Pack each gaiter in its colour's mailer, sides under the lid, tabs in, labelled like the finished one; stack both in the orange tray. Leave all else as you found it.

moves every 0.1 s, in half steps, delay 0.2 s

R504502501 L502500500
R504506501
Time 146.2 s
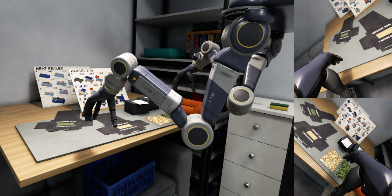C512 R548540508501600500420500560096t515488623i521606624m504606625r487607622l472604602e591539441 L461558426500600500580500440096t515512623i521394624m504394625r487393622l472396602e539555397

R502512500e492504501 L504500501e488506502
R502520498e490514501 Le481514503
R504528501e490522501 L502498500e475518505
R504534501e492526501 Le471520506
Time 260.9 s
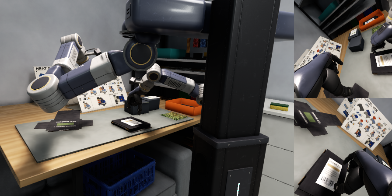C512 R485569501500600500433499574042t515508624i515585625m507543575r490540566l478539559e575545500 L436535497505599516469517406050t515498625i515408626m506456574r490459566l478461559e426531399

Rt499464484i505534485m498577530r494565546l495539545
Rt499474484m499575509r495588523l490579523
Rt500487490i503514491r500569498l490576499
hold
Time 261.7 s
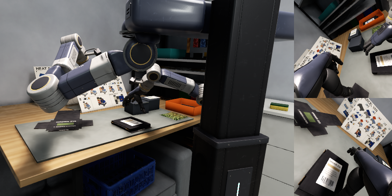C512 R484569501500600500432499574096t515463607i521630607m504630608r487630605l469622588e575545500 L436535496505599516469517406050t515498625i515408626m506456574r490459566l478461559e426531399

R500508498500464500500
R500508498500462502500
R500508498500462502500
R500508498500464500500e519490511
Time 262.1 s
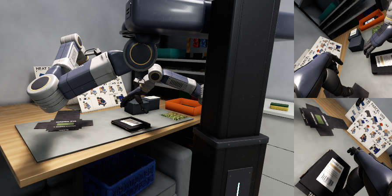C512 R484570501500600500418500557096t515463606i521630607m504630608r488631604l469625583e580546501 L436535497505599516469517406050t515498625i515408626m506456574r490459566l478461559e426531399

R500508498500464500500e514486512
R500508498500464500500e512488512
R500508498500464500500e509490509
R500508498500464502500e507488509
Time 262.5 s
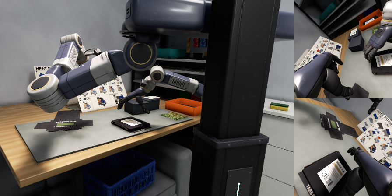C512 R483571501500600500405500531096t515463606i521630607m504630608r488631604l469625583e584544503 L436535497505599516469517406050t515498625i515408626m506456574r490459566l478461559e426531399

R500508498500464502500
R500508498502462500500
R500506498502462500500
R500508498500464500500
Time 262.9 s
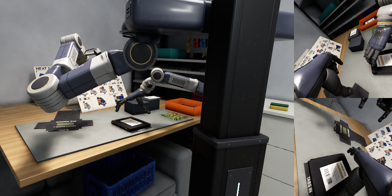C512 R483573501499600500400499503096t515463606i521630607m504630608r488631604l469625583e585542504 L436535497505599516469517406050t515498625i515408626m506456574r490459566l478461559e426531399

R500508498500464500500
R500508498500462500500
R500508498500462500500
R500508498500464500500
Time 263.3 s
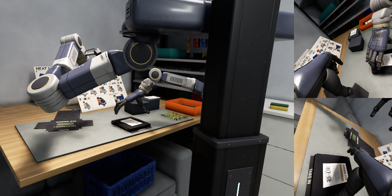C512 R483575501500600500403500475096t515463606i521630607m504630608r488631604l469625583e582540505 L436535497505599516469517406050t515498625i515408626m506456574r490459566l478461559e426531399

R500508498500464500500
R500508498502462500500
R500508498502462500500
R500508498500466500500
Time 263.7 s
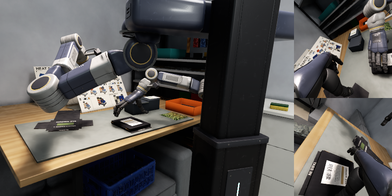C512 R482576500500600500414500449096t515463606i521630607m504630608r488631604l469625583e577538506 L436535497505599516469517406050t515498625i515408626m506456574r490459566l478461559e426531399

R500504498500480502500
R502502498
hold
hold
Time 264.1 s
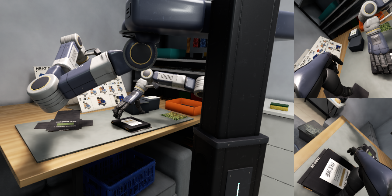C512 R481577500499600500426499432096t515463606i521630607m504630608r488631604l469625583e574537505 L436535497505599516469517406050t515498625i515408626m506456574r490459566l478461559e426531399

R504516499
R504530499e498500502
R504534501
R504532503500500500500
